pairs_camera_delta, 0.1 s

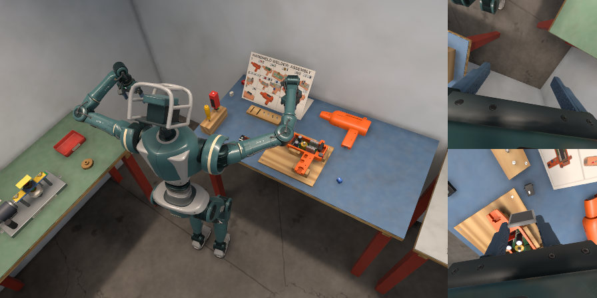R 367 -213 1725, 12 59 80, 78 -56 30, 49. L -495 -279 1748, 13 59 80, -92 -23 31, 110. Base. Camera 1471, -12 -59 -80

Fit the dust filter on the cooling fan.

R: position x=+0 y=+0 z=+0 rotation rx=+0.0 ry=+0.0 rz=+0.1 grip=-10 | L: position x=+0 y=+0 z=-1 rotation rx=+0.1 ry=+0.0 rz=+0.0 | base forward=-1 left=-28 turn_left=-6.7
